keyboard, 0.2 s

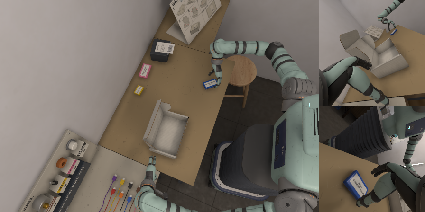R 235 1104 595, -31 94 -11, 32 -1 -95, 73, tips 13 -3 104, 17 82 105, 4 82 105. L -103 1047 91, 8 96 27, 5 27 -96, 81, tips 12 10 103, 17 -89 104, 4 -89 105. Base. Camera 1977, -7 93 37, 100 8 0

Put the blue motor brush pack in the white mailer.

R> a6 f20 w1 q1 j1 x10 thumb 0 5 -1 index 0 -7 0 middle 0 -5 0
